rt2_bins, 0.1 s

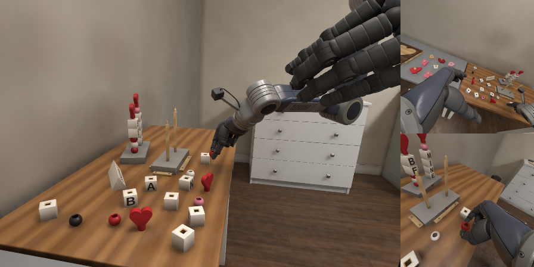R 477 -273 61, 40 -4 -92, -8 -100 0, 10, tips 15 29 124, 15 64 125, 7 44 69, -10 40 61, -21 40 55. L 444 161 320, 8 -80 -59, -99 -15 6, 96, tips 15 12 123, 21 -106 124, 4 -106 125, -13 -107 122, -28 -104 102. Base. Camera 643 400 321, -17 -94 -28, -98 17 2

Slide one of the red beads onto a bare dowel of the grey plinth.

0 140 125 142 128 129 133 255 128 128 128 128 128 128 128 128 127 128 128 128 128 128 127 128 128 128 128 128 128 0 128 128 128 128 128 128 128 128 128 128 128 128 128 128 128 128 128 128
